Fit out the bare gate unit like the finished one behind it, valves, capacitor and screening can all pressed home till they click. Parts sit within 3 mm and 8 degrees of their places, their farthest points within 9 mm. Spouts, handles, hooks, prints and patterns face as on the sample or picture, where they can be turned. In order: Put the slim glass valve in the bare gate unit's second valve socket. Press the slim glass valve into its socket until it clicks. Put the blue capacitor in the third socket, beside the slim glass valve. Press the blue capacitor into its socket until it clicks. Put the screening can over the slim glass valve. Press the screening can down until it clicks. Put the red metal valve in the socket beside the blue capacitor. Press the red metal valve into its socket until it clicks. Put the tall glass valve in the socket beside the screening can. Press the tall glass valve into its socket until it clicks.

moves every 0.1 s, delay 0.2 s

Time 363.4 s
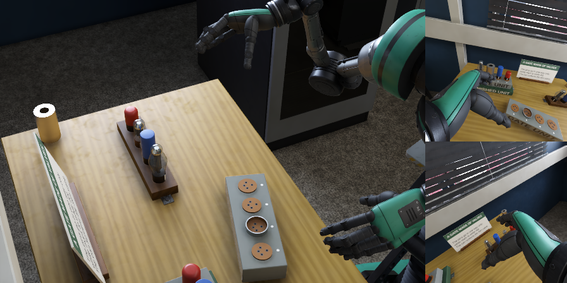C544 R506697517454553429413491549096t515488623i521606624m504606625r487607622l472604602e579748568 L556708414443568547570510571096t515512623i521394624m504394625r487393622l472396602e647745380

hold
B501496500
B504487500
B509475500
B514462500
B517451500
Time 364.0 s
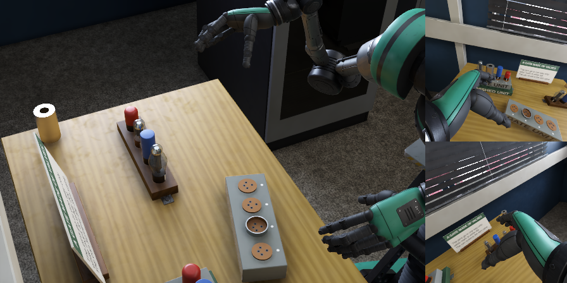C544 R505696518454553429413490549096t515488623i521606624m504606625r487607622l472604602e578748569 L554708415443567547570510571096t515512623i521394624m504394625r487393622l472396602e646745381

B519443500
R498501502 B521439500
B521438500
B521440500
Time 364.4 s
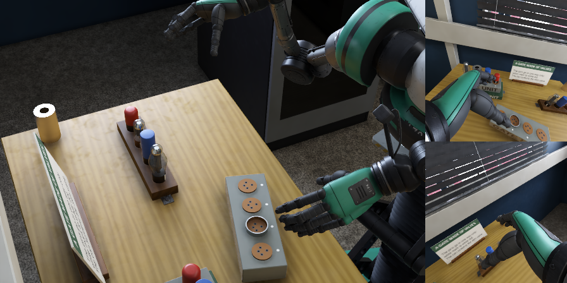C544 R483697534454553429413491549096t515488623i521606624m504606625r487607622l472604602e556748584 L533708430443568547570510571096t515512623i521394624m504394625r487393622l472396602e624745396

B519444499
B517451499
L502499499 B513461500
B509474500
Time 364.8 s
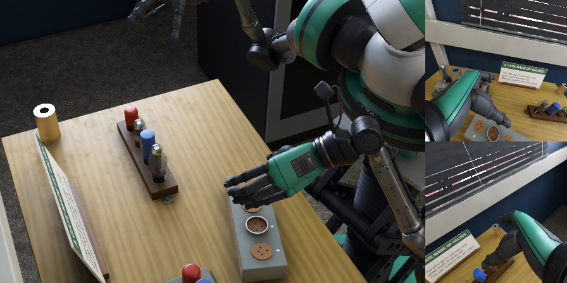C544 R463697549454553429413491549096t515488623i521606624m504606625r487607622l472604602e536748599 L512708445444568547570510570096t515512623i521394624m504394625r487393622l472396602e604745411

B505487500
hold
hold
hold
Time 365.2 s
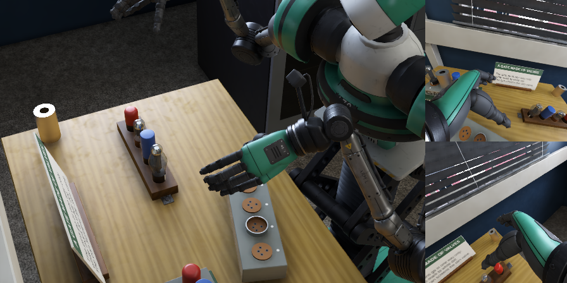C544 R457697553454553429413491549096t515488623i521606624m504606625r487607622l472604602e530748603 L506708450443568547570510570096t515512623i521394624m504394625r487393622l472396602e598745415

hold
hold
hold
hold
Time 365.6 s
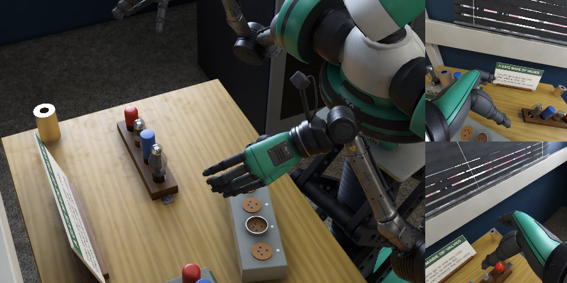C544 R457697553454553429413491549096t515488623i521606624m504606625r487607622l472604602e530748603 L506708449443568547570510570096t515512623i521394624m504394625r487393622l472396602e598745415

hold
hold
hold
hold
